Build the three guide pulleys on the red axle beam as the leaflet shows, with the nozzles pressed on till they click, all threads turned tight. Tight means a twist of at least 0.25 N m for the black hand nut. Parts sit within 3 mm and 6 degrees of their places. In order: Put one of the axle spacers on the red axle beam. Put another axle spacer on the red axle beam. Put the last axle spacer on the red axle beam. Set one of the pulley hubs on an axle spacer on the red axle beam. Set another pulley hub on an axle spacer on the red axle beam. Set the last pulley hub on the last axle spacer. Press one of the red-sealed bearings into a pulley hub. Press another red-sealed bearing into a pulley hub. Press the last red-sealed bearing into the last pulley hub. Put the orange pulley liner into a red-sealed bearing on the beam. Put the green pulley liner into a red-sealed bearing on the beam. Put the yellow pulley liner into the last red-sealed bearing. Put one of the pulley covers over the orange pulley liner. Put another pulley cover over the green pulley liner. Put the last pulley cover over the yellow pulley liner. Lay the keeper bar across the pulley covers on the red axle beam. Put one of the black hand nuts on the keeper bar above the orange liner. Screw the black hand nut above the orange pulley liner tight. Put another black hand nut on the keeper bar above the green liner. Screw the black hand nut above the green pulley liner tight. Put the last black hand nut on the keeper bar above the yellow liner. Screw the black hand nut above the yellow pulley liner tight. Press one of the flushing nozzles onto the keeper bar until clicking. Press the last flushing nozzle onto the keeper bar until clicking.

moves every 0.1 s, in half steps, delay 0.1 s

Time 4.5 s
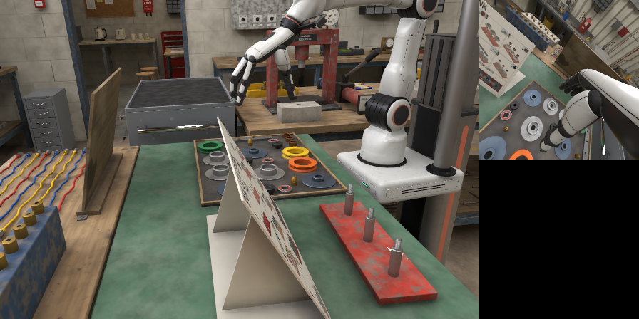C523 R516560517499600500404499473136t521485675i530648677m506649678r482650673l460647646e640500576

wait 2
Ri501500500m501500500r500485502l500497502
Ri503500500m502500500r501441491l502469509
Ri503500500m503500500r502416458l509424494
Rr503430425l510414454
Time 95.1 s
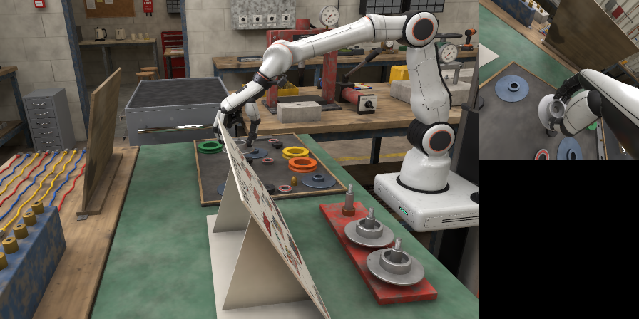C523 R497599530499600500401499488046t521533676i534600678m509601678r486561580l469559572e630518548

R577486418
R577486418
R577484418
R577484418
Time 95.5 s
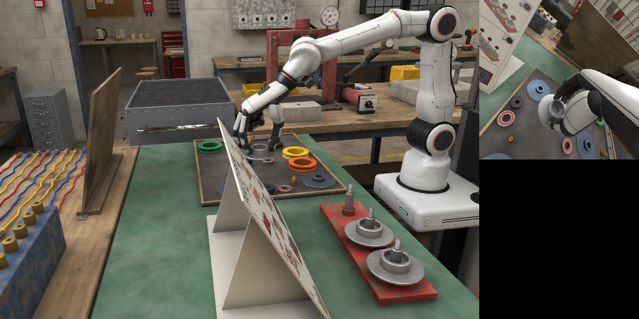C523 R514596512499600500401499488046t521533676i534600678m509601678r485561580l469559572e644515547

R578484416
R575484419
R575484419
R577484418
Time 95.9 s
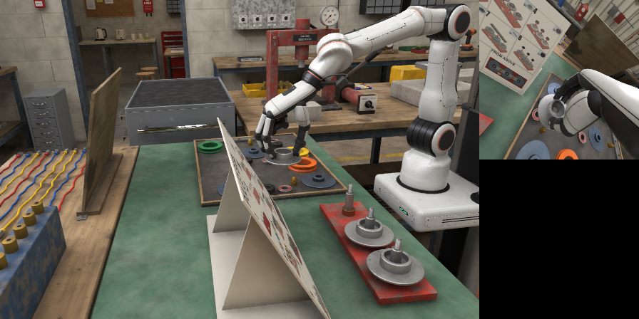C523 R530593493499600500401499488046t521533676i534600678m509601678r485561580l469559572e653514549

R577482418
R574482421
R569484426501498498500
R563486433
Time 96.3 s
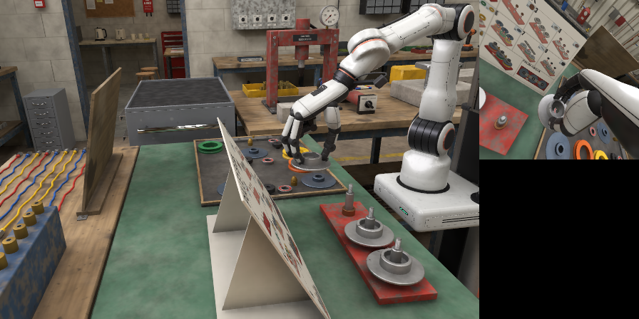C523 R547590476499600500401499487046t521533676i534600678m509601678r485561580l469559572e657514551

R554488441499500498500
R549492445
R542496454
R536498462
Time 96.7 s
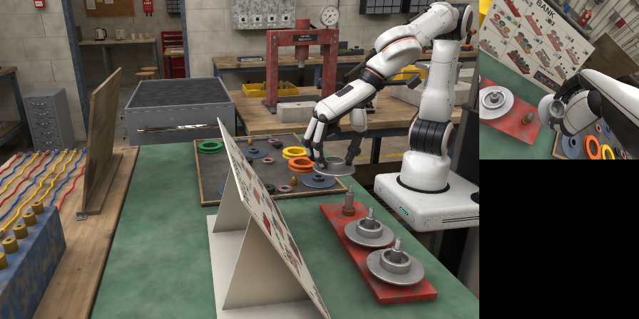C523 R558588462499600500401499488046t521533676i534600678m509601678r485561580l469559572e657514551

R529502471
R524504476
R518508480
R514510487
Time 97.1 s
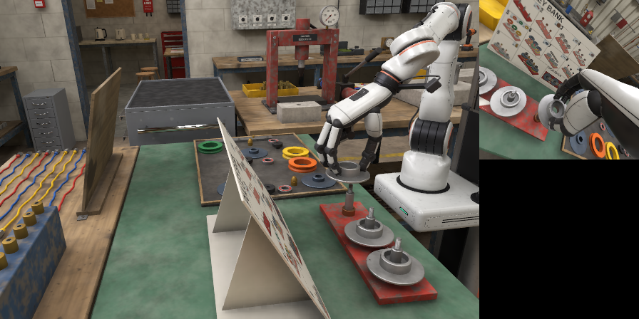C523 R564589456500600500401500487046t521533676i534600678m509601678r485561580l469559572e656514549

R510510494
R505508497
R502506499
R502504501
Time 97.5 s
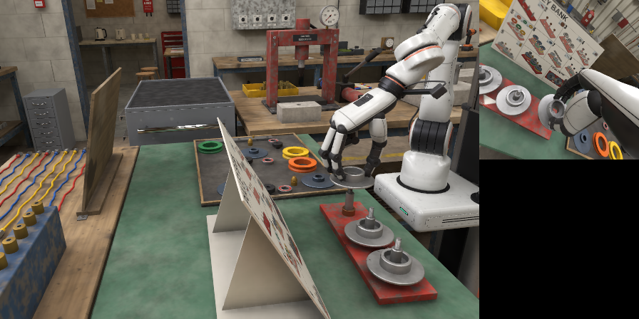C523 R566592454500600500401500487046t521533676i534600678m509601678r485561580l469559572e655514548

hold
Rt504530492
hold
hold
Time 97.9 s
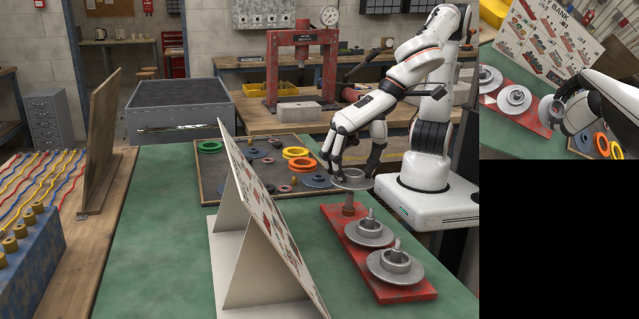C523 R566592454500600500401500487046t522533676i534600678m509601678r485561580l469559572e655514548

hold
R499498504
R498498506
hold
hold
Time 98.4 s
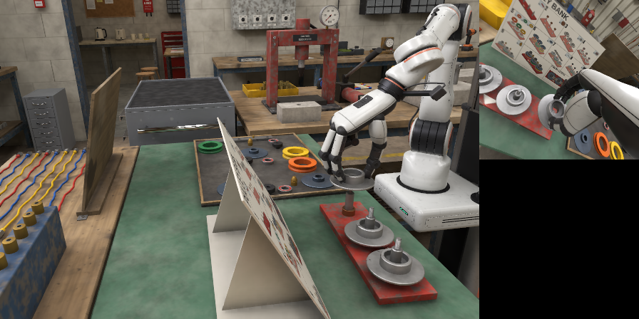C523 R566592454500600500401500487046t522533676i534600678m509601678r485561580l469559572e655514548

hold
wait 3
R499514502
R499530502
R499534504
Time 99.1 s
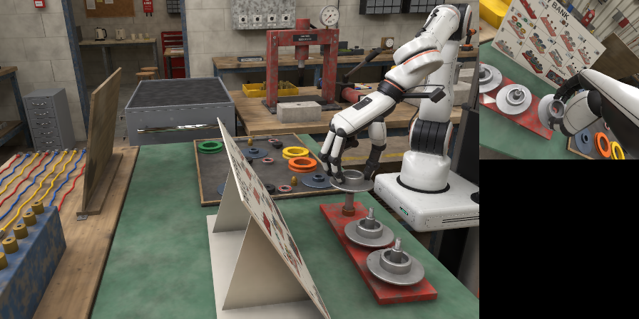C523 R566595454500600500401500487046t522533676i534600678m509601678r485561580l469559572e655514548

R499524502
R499520502
R499514502
R501506504
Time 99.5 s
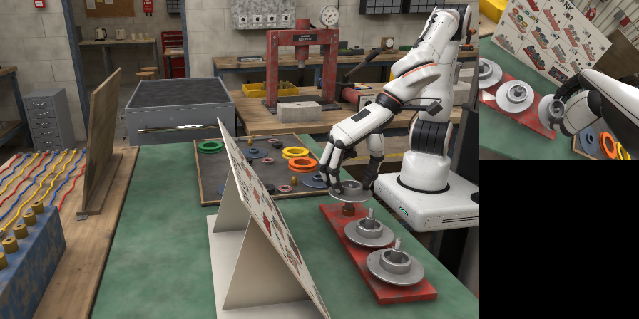C523 R565601454500600500401500487046t522533676i534600678m509601678r485561580l469559572e654514547

R501500502499500502500
hold
hold
R499518502
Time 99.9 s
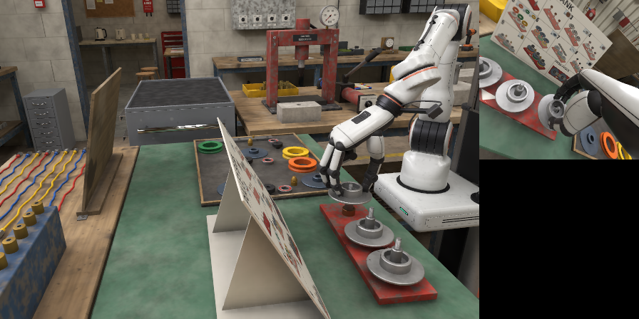C523 R565601454500600500401500487046t522533676i534600678m509601678r485561580l469559572e654514547

R501540502
R501544504
R501532502
R499516502t502530492
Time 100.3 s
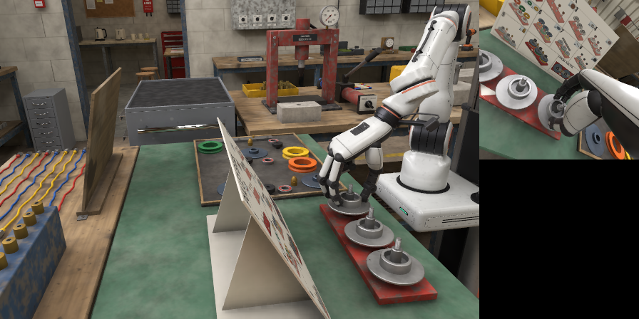C523 R565609454500600500401500487046t522533676i534600678m509601678r485561580l469559572e653514545

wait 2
Rt501523495i498488498m500489497
Rt500508499i499496499m500496499
Rt500499500i500501500m500501500
Rt500499500i500501500m500501500
Rt500499500i500502500m500502500
Rt500498500i500502500m500502500
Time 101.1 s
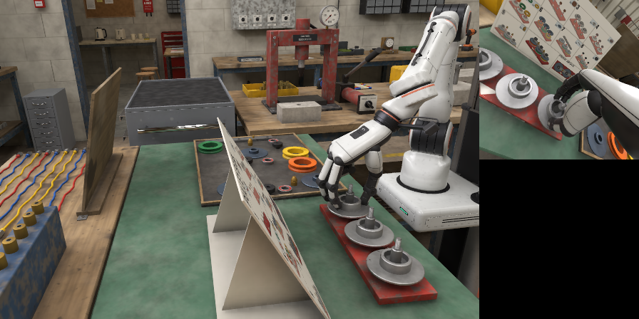C523 R565611454500600500401500487051t522530677i534602678m509603678r485561580l469559572e653514545

Rt500495500i500506500m500506500r500499502l500499502
Rt499493500r500500505l500500504
Rt499493500m500503500r500498505l501497507
Rr500497509l502496506
Rt500499500l501498506
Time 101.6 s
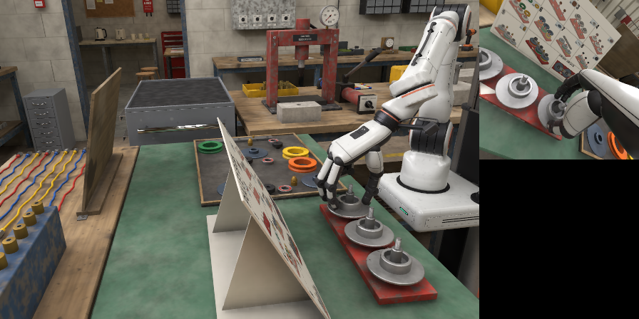C523 R565611454500600500401500487063t522524677i534607678m509609678r485560584l469558577e653514545

Rt500502500r500501505l501499505
R501494502r500500503l501500503
R501478502r500500503l501500502
R499456502r500499502
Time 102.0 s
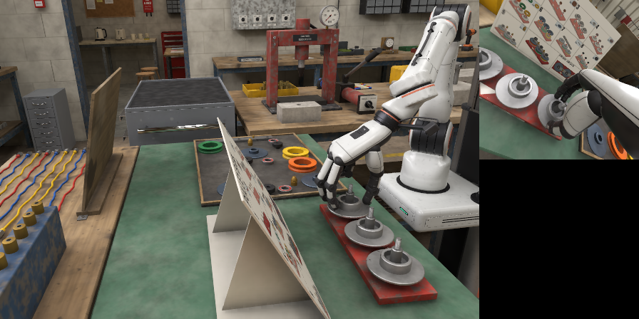C523 R565610454500600500401500487063t522524677i534608678m509608678r486558592l470555584e653514545

R499438502
R499430502
R501438502
R501452502
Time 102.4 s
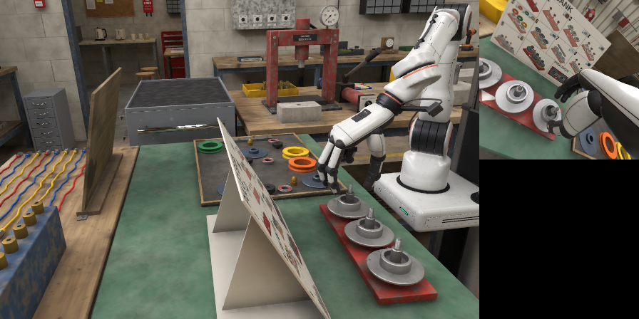C523 R565598454499600500401499487062t522524677i534608678m509608678r486558593l470556584e655514548

R499474502
hold
hold
hold
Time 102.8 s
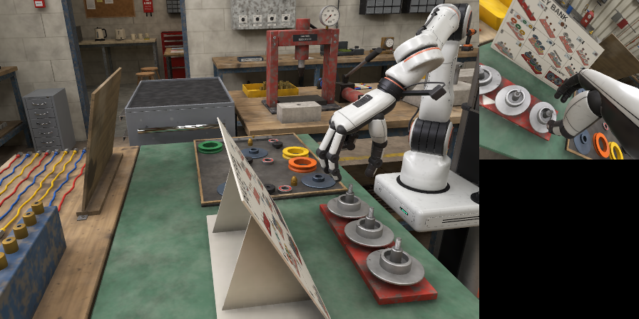C523 R565592454500600500401500487062t522524677i534608678m509608678r486558594l470556584e655514548

Ri500501500
Rt500496501i499506501m500494497
Rt499484502i495519502m498472482
Rt500472501i494532500m499461459
Rt500469498i492530497m501463441
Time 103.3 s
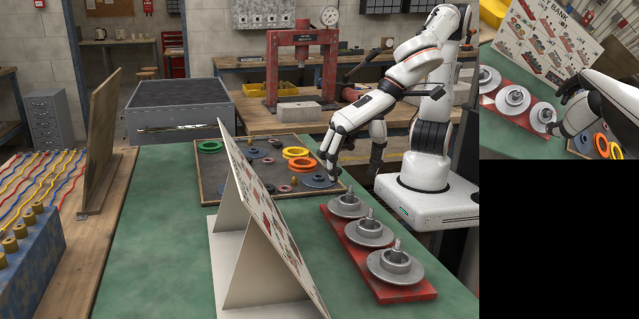C523 R565592454500600500401500487070t521514678i531622680m507588666r486558593l470556584e655514548

Rt500476496i492517497m502483450
Rt500487497i494509497m501494476
Ri497504499m500499491
Rm500500496
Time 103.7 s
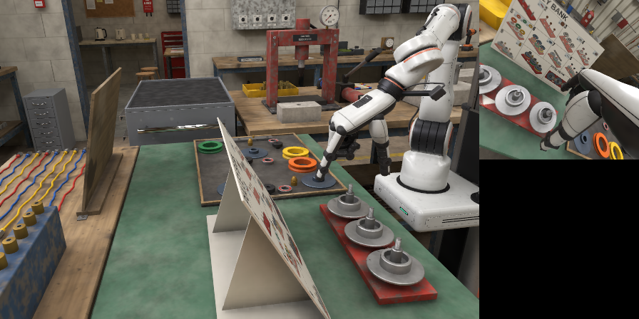C523 R565592454500600500401500487098t521485675i522647676m509562610r486558594l470556584e655514548

hold
hold
R493488517500502500500t500508502i500497501
R485480537500506500500t500514502i500492502
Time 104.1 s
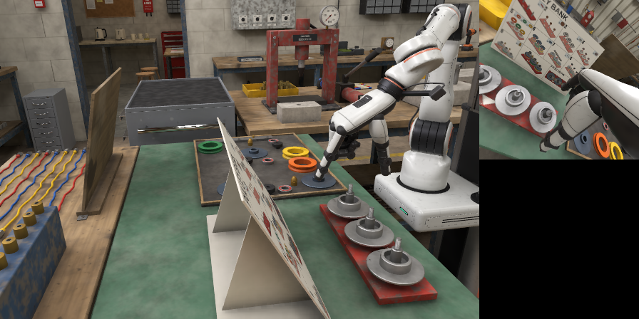C523 R565592454500600500401500487100t521484675i521649676m509562606r486558594l470556584e655514548

R475484559498510499500t500516501i500489502
R466498576500514500500t500512500i500487501
R460508582500516500500t500510500i500488500
R459514584500516500500t500511500i500490500
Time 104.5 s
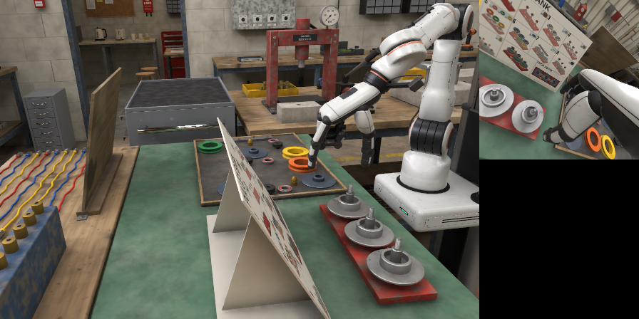C523 R559590468500600499400500496074t521503677i522634678m509562606r486558594l470556584e658514553

R460518589502518501500t500513500i500489500
R460518589502518501500t500511500i500489500
R460520589502518501500t500509499i500489500
R459518586501518502500t500508494i500489495
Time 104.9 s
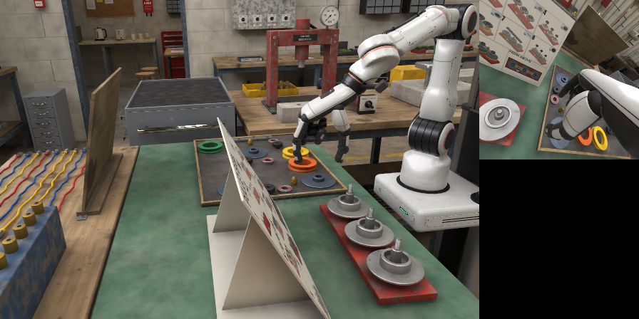C523 R550594487501600499400501508053t521517677i522619678m509562606r486558594l470556584e662514555

R459520586503520503500t500509487i500489488
R458518588504520501500t500508485i501488481
R460520589502520501500t500503491i500496491
R460518589501520502500t501503491i501497492
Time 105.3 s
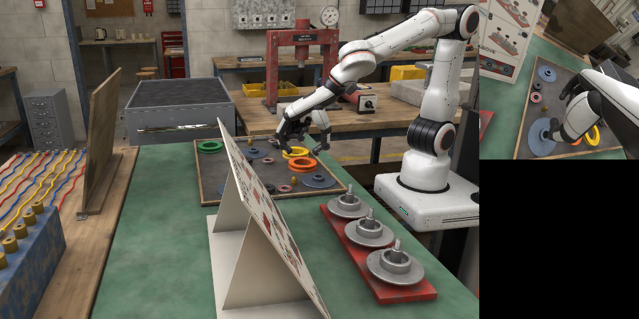C523 R541598506501600499403501522033t522529663i522603662m509562606r486558594l470556584e662514554

R458518588501520502500t502504494i501498495
R459516584504520501500t501502497i501499496
R460518582504518501500t501500499
R461518578503516503500
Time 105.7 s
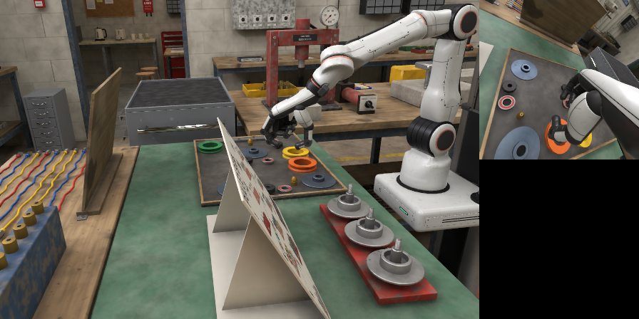C523 R532603524501600499407501537029t523532657i523602657m509562606r486558594l470556584e660514551

R467518572501516502500t500500499
R472518563501514502500
R475520553504512501500
R480520542504510501500
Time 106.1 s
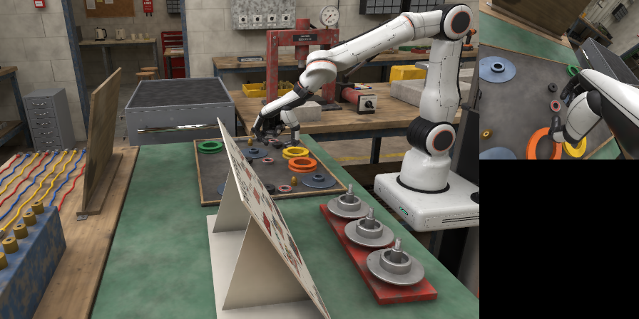C523 R525607540501600499411501546030t523531656i523602657m509562606r486558594l470556584e655514550

R485518529501506502500
R490518520501504502500
R494516513
R496514507502502501500
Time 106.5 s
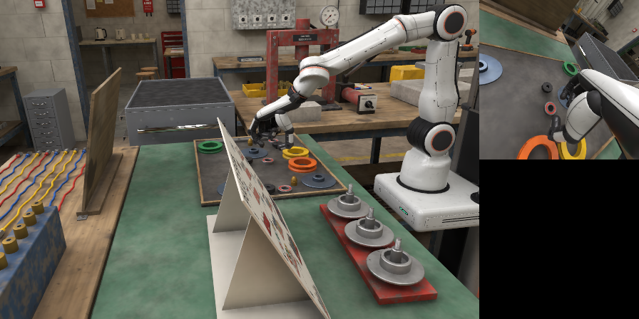C523 R522611546500600500414501550030t523531656i523602657m509562606r486558594l470556584e650514549

R499508504
R501506502
hold
hold
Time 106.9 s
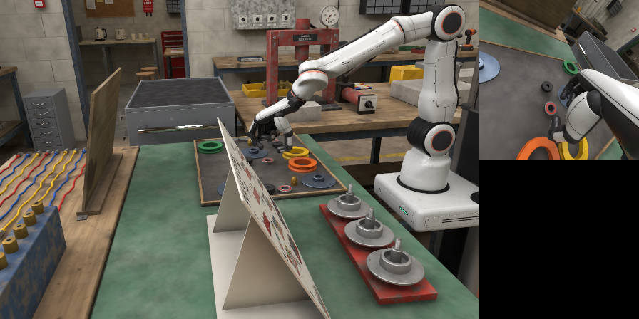C523 R522613546500600500414500551030t523531656i523602657m509562606r486558594l470556584e649514549

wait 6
R501500498
hold
hold
hold
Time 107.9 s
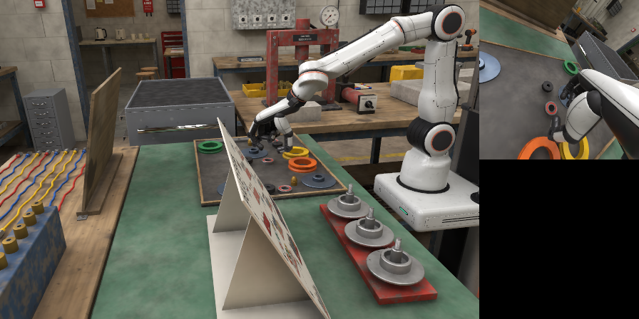C523 R522614546500600500414500551030t523531656i523602657m509562606r486558594l470556584e649514549

R494512498500506500500
R488528497500510500500
R490538497
R496536499499502502500t500503499i500497499
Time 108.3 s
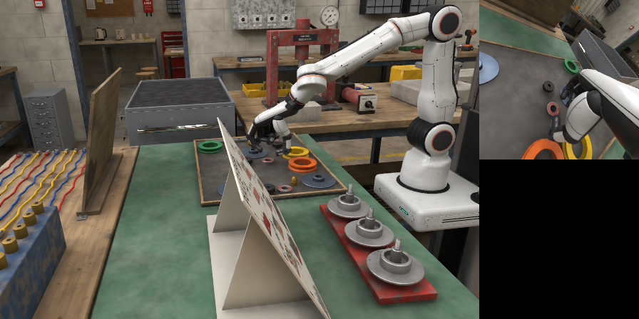C523 R520617546500600500416500554030t523531656i523602657m509562606r486558594l470556584e646515548

R500528500t500502500m500500499
R502518501t500501499i500498499
R502508501t500502499i500498499
Rt501506498i501495498m500500496r500500496l500500497
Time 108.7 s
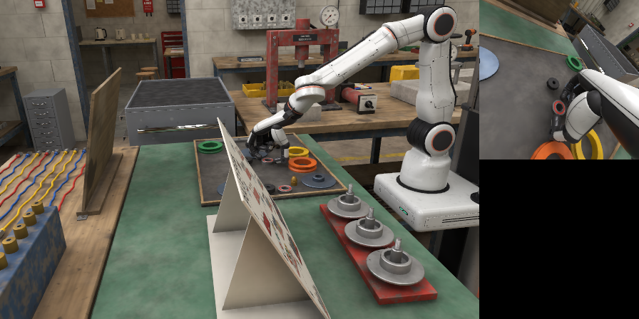C523 R520623545500600500416500555026t523533655i523600656m509562605r486558594l470556584e642515548

Rt500501500i500499500m500500501r500499500l500500501
Rt500502501i500499501m500500501l500500501
Rt500501500r500500502
Rt501505499i501495499m500500497r500501498l501500498
Rt501509497i501491497m500500495r500500496l501501496
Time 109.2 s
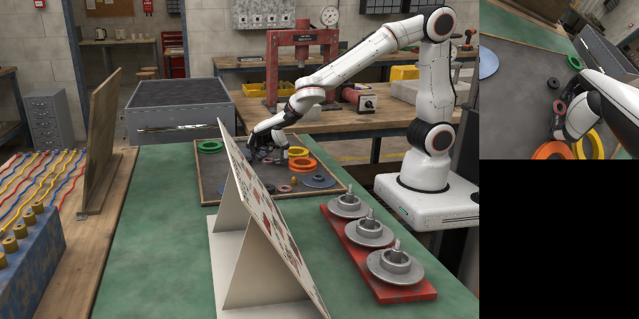C523 R520623545500600500416500555022t523536655i524598657m509562605r486557593l469556585e642515548

Rt501506498i501494497r500500496
Rt501506498i501494498m500500495r500500496l501501496
Rm500500496r500500496l501501497
Rt500507498m500500496r500501496l501501497
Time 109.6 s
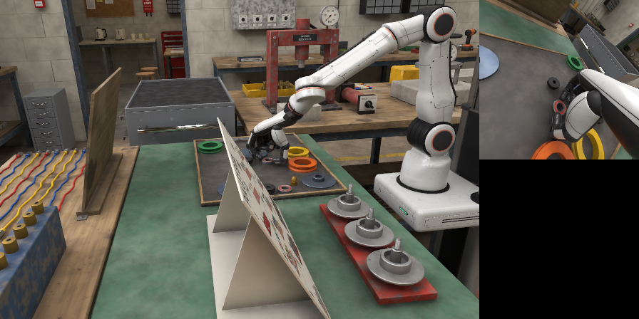C523 R520623545500600500416500555019t524538654i524595656m509562599r486557589l470557580e642515548

Ri501493498m500500496r500501496l500501497
R502496501t500507498m500500496r500501496l500501497
R502478501i501492498m501500496r500501496l500501497
R502454499t501508498m501501496l500501497
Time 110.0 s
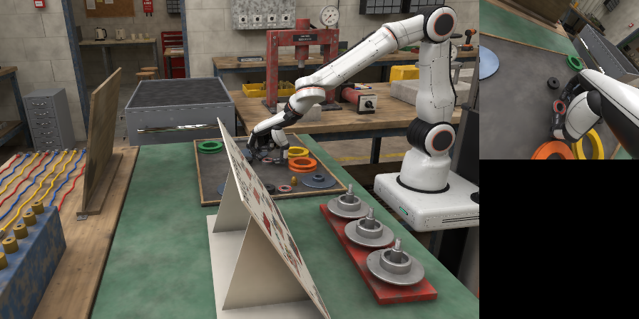C523 R520623545500600500416500555019t524538654i524595656m509562594r486558584l470558576e643515548

R507434481t501509497i501492498r499501497l500501497
R516426459500498500500t501508497i501494498m500502498r499502498
R524438430501494498500t501509497i501493498
R533458407501492498500t501510496i501492497r500502499
